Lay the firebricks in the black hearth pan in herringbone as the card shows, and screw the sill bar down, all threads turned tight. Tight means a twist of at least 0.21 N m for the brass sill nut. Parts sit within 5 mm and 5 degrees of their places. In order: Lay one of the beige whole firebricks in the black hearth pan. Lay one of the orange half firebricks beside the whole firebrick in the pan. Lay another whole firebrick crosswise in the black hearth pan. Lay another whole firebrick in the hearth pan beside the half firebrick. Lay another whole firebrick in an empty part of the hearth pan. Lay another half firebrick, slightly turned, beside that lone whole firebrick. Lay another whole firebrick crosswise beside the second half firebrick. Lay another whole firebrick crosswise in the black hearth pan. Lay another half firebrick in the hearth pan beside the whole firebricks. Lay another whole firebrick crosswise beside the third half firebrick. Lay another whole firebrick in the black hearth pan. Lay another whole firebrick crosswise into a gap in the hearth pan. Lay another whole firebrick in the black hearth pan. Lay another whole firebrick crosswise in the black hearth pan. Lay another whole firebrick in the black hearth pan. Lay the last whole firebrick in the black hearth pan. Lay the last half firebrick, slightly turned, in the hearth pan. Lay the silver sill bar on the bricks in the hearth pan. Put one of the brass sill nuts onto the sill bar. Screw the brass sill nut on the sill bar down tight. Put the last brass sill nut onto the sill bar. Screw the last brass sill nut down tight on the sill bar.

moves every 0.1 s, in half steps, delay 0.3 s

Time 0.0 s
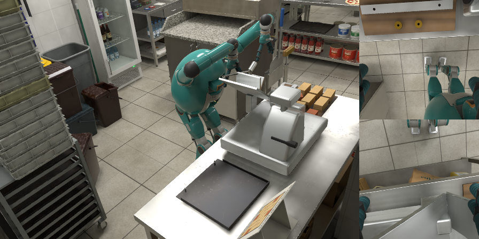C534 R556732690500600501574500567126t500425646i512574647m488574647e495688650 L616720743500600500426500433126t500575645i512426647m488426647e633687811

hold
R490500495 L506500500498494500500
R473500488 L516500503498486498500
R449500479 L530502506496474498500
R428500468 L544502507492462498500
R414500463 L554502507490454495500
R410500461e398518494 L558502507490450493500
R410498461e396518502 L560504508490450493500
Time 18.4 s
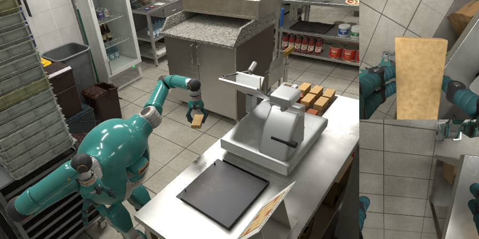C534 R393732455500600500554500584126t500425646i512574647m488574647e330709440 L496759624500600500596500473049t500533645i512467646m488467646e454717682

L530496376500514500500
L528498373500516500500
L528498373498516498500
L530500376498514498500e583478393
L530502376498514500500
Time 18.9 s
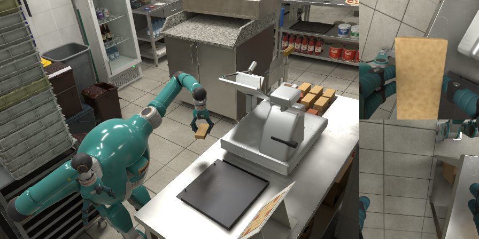C534 R393732455500600500554500584126t500425646i512574647m488574647e330709440 L503758594499600501592501462049t500533645i512467646m488467646e486708662

L528502375498516500500
L528504375500516498500
L530504376500516498500
L529506378498516500500e525496381
L529508378498514500500e513494381
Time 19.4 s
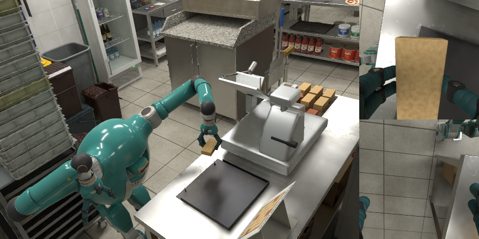C534 R393732455500600500554500584126t500425646i512574647m488574647e330709440 L511760559499600501586501449049t500533645i512467646m488467646e505705630

L529506378498514498500
L529508380498516498500
L529510390498514498500
L523508415498510498500
L515504443498508498500
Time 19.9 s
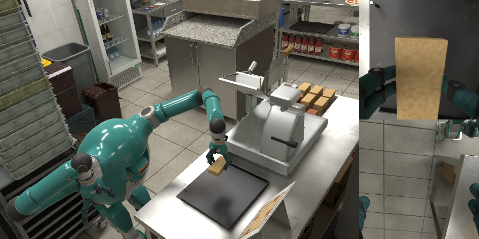C534 R393732455500600500554500584126t500425646i512574647m488574647e330709440 L518762525499600501578501437049t500533645i512467646m488467646e509706595

L508500472
hold
hold
L502496502
L502500498
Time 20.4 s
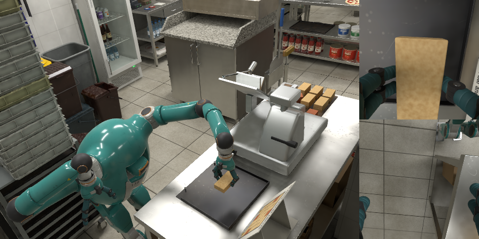C534 R393732455500600500554500584126t500425646i512574647m488574647e330709440 L522764508500600500573500431049t500533645i512467646m488467646e506709580

L509514490
L515532479
L522554463
L527570454
L524562461
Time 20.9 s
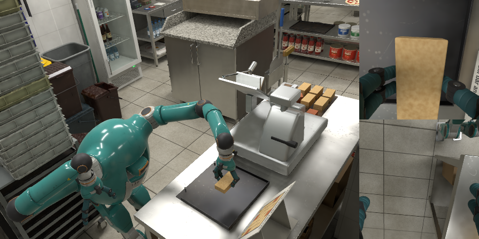C534 R393732455500600500554500584126t500425646i512574647m488574647e330709441 L524767506500600500573500431049t500533645i512467646m488467646e506711578

L518542473
L509520487
hold
hold
hold
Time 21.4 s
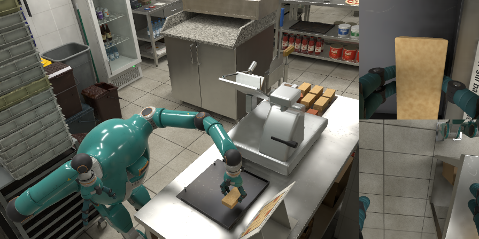C534 R393732455500600500554500584126t500425646i512574647m488574647e330709440 L530782497500600500573500431049t500533645i512467646m488467646e503721566

L485498485
L472498470
L460500458
L457502453
L466514464
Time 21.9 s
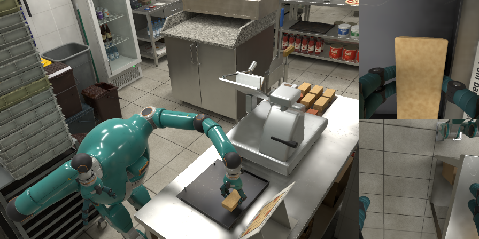C534 R394732455500600500554500584126t500425646i512574647m488574647e330709441 L527782494500600500573500431049t500533645i512467646m488467646e501721564

L481528481
L492538494
L498538498
L496528496
L492518494t500481495i500515496m500515496
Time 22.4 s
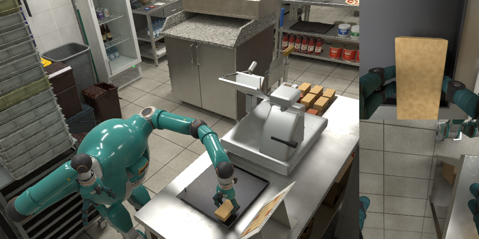C534 R393732455500600500554500584126t500425646i512574647m488574647e330709440 L519788486500600500573500431049t500533645i512467646m488467646e497724557

L494508494t500493499i500505499m500505499
Lt500501500i500499500m500499500
Lt500502500i500498500m500498500
Lt500503500i500497500m500497500
hold
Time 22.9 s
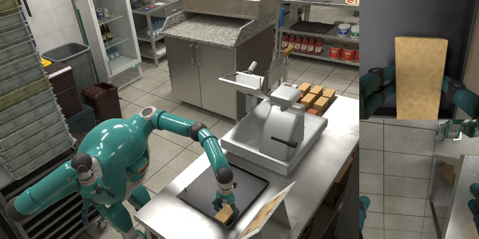C534 R393732455500600500554500584126t500425646i512574647m488574647e330709441 L519792485501600500573500431051t500534645i512466646m488466646e496727556

Lt500502500
L500494502492500494500
L500490504485500485500
L498486506481500479500
L498486504479500477500e525464550
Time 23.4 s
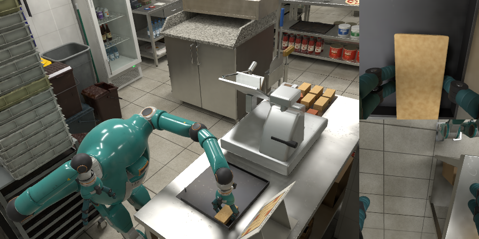C534 R393732455500600501554500584126t500425646i512574647m488574647e330709441 L518792484502600498573497431057t500537645i512464646m488464646e498726558

L502488498483500483500
L508492492489500489500
L517496485
L521498481
L517500483
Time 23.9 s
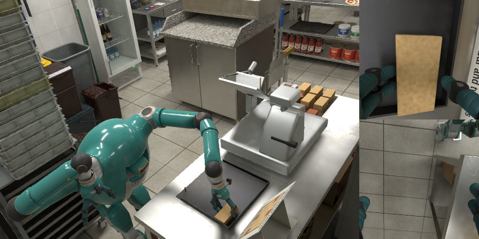C534 R393732455500600501554500584126t500425646i512574647m488574647e330709441 L519789484519597482570474433058t500538645i512463646m488463646e503719568

L513500487
L508500492
hold
Li500503500
Lm500503500
